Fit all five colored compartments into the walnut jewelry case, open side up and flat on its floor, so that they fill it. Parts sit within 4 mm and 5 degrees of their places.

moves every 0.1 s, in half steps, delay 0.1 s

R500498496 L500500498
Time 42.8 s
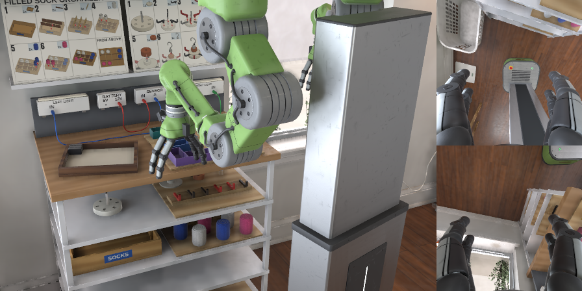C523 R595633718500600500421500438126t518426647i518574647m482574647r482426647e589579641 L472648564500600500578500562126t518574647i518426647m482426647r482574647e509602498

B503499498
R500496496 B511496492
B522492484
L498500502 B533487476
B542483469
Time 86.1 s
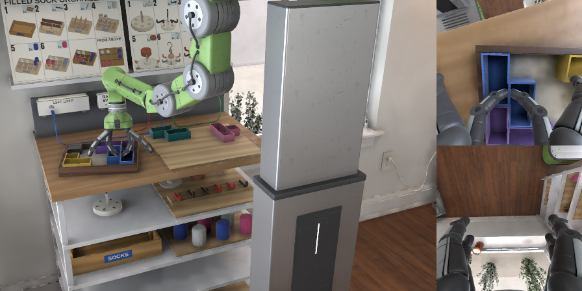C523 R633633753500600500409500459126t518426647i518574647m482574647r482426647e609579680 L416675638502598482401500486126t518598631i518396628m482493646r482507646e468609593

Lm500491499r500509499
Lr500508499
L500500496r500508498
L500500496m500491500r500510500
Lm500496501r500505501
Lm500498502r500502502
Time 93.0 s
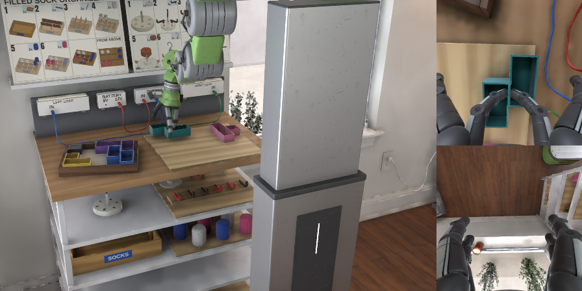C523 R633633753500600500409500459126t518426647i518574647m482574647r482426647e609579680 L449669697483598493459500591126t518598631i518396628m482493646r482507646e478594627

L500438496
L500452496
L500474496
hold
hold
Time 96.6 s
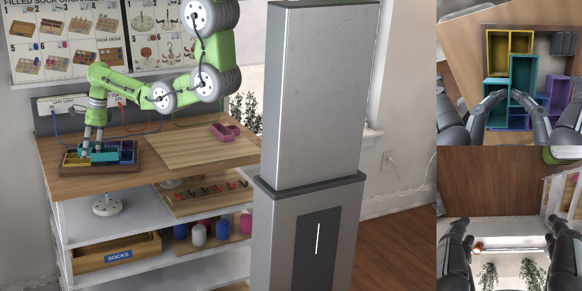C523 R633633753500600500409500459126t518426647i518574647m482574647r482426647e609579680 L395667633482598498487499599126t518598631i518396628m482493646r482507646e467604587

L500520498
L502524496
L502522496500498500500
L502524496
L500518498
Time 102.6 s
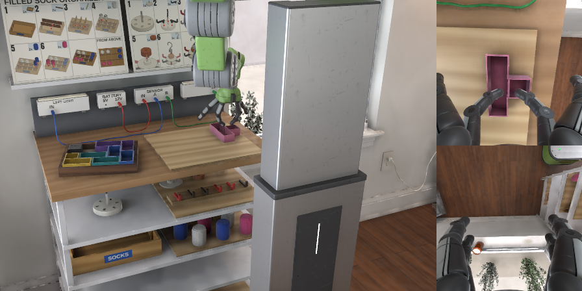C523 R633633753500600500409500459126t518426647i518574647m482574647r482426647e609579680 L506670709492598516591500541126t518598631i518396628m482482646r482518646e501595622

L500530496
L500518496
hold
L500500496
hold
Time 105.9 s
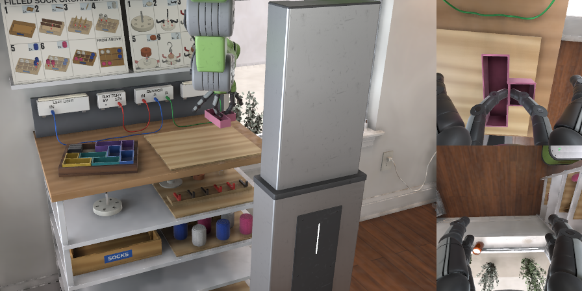C523 R633633753500600500409500459126t518426647i518574647m482574647r482426647e609579680 L498659705491598516587500548126t518598631i518396628m482493646r482507646e497595616

L398498457500472500500
L394498456498470502500
L394498454498468502500
L394498454498468502500
L394500452500470500500
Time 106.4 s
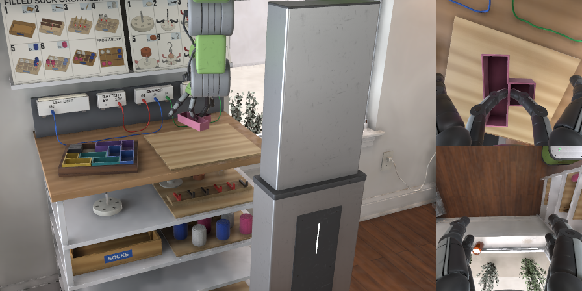C523 R633633753500600500409500459126t518426647i518574647m482574647r482426647e609579680 L472659694487598513572500569126t518598631i518396628m482493646r482507646e488599608

L396500454500470500500e468500482
L396500452498470502500e468496486
L396500454498470502500e467496492
L394500452498468502500e465500492
L394498454500468502500e463498496
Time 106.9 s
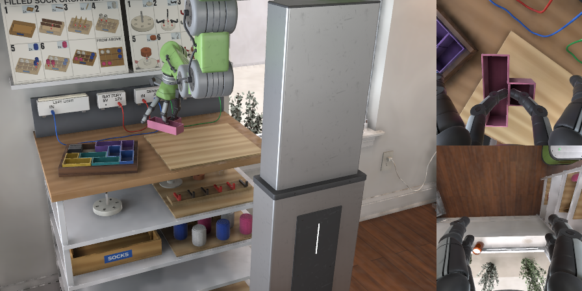C523 R633633753500600500409500459126t518426647i518574647m482574647r482426647e609579680 L445659683484598509551500586126t518598631i518396628m482493646r482507646e480599604

L394500452500470500500e462496498
L396502452500470500500e460496501
L396502452498470502500e458494503
L394500454500470502500e454490505
L396500452500468502500
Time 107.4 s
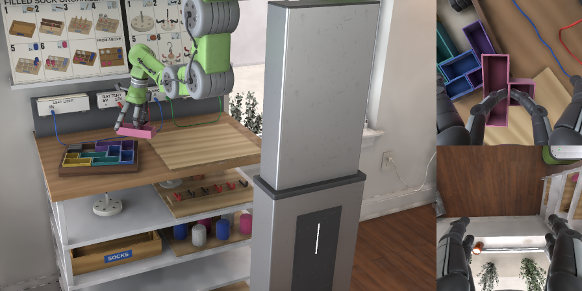C523 R633633753500600500409500459126t518426647i518574647m482574647r482426647e609579680 L418660671482598504526501597126t518598631i518396628m482493646r482507646e469597603

L396502452500468502500
L398504452500470502500
L400506453500472500500
L409506458500474500500
L423504465500476502500
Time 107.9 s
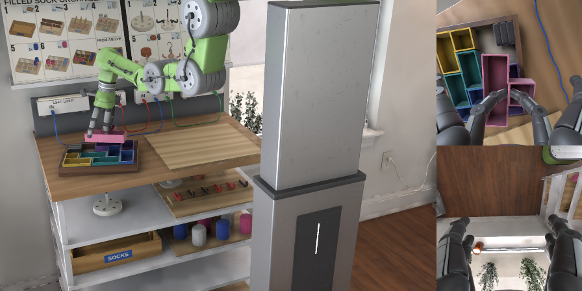C523 R633633753500600500409500459126t518426647i518574647m482574647r482426647e609579680 L392661660482598499499501600126t518598631i518396628m482493646r482507646e455594604

L440506471500482502500
L459508479500488502500
L476508487500492502500
L491504493
hold
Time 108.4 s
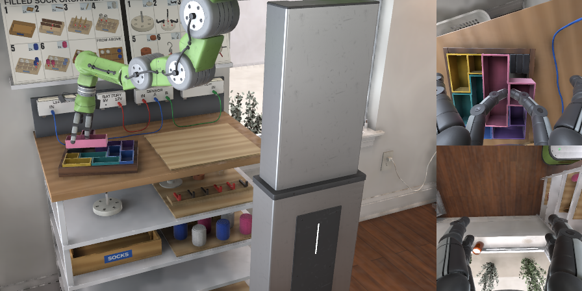C523 R633633753500600500409500459126t518426647i518574647m482574647r482426647e609579680 L380663654482598497486501599126t518598631i518396628m482493646r482507646e449592605

hold
hold
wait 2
L502500498
hold
hold
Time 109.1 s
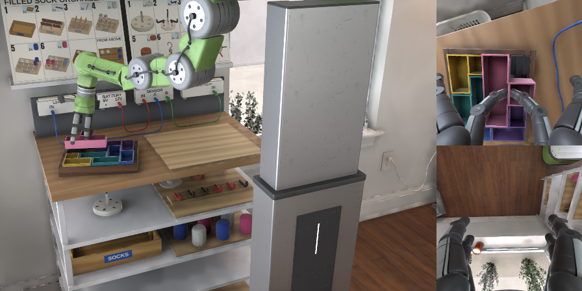C523 R633633753500600500409500459126t518426647i518574647m482574647r482426647e609579680 L380663655481598497486501599126t518598631i518396628m482493646r482507646e449592605

L500498498
hold
L500500498
L502506498498500498500
L502514498496500498500
L502518498
L500516498
L502518498
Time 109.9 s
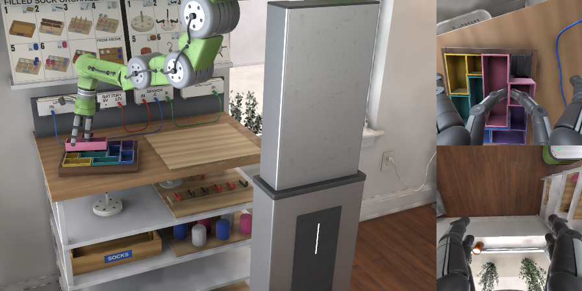C523 R633633753500600500409500459126t518426647i518574647m482574647r482426647e609579680 L380667655482598495486503599126t518598631i518396628m482493646r482507646e448592607

L500518498
L502522496
L500522496
L502524496
L500518498
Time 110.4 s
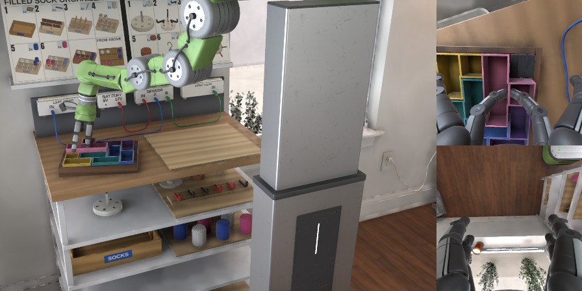C523 R633633753500600500409500459126t518426647i518574647m482574647r482426647e609579680 L380672655482598495486503599126t518598631i518396628m482493646r482507646e448593607

L500512498
L500506498
hold
hold
Lm500490500r500510500
Lm500492499r500508499
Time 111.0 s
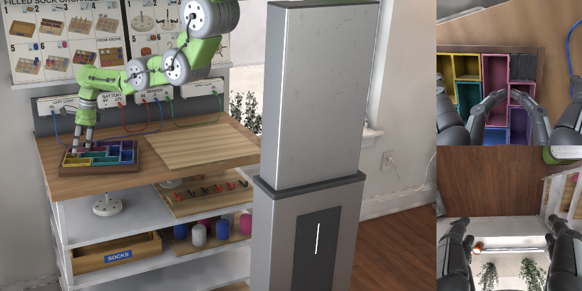C523 R633633753500600500409500459126t518426647i518574647m482574647r482426647e609579680 L380675655482598495486503599126t518598631i518396628m482493646r482507646e447594607

Lm500492498r500508498
Lm500491500r500509500
L502500496m500495501r500505501
Lm500498502r500502502
hold
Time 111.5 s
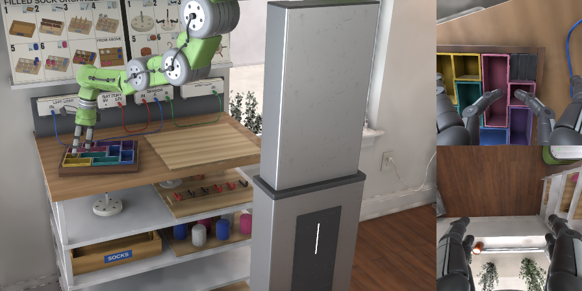C523 R633633753500600500409500459126t518426647i518574647m482574647r482426647e609579680 L380675655482598495486503599126t518598631i518396628m482481645r482519645e448594607

L500498498r500499501
hold
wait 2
L502488498
L502474496
L505456493
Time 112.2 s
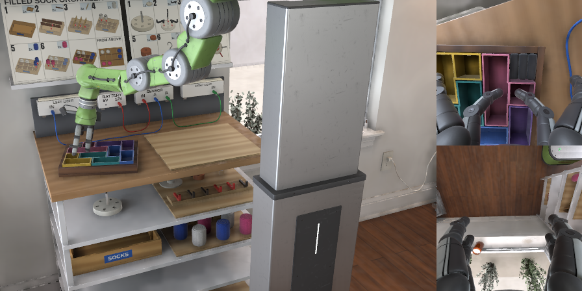C523 R633633753500600500409500459126t518426647i518574647m482574647r482426647e609579680 L380673655482598495487503599126t518598631i518396628m482482646r482518646e448594607

L513444486
L533438472
L553438456
L570446442
L575454437
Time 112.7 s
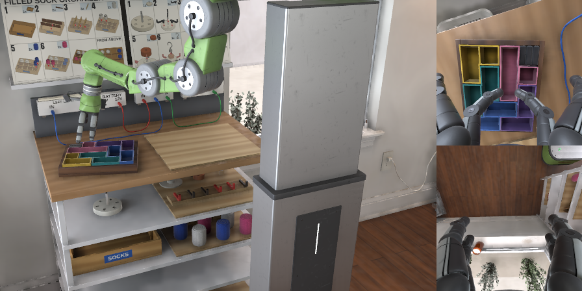C523 R633633753500600500409500459126t518426647i518574647m482574647r482426647e609579680 L390658647481598496487502599126t518598631i518396628m482482646r482518646e459597597

L579462434
Re500496502 L579466436e564500446
L575472439
L570478442
L560482449
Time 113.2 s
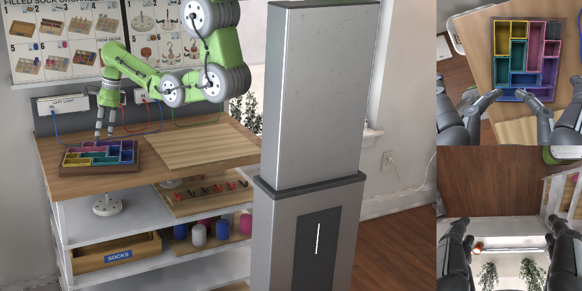C523 R633633753500600500409500459126t518426647i518574647m482574647r482426647e609579680 L410649632481598496487501599126t518598631i518396628m482482646r482518646e477598582

L547486458
L533492470e522504479
L520496480e513508490
L509498489e504506498
L504500496e498500502
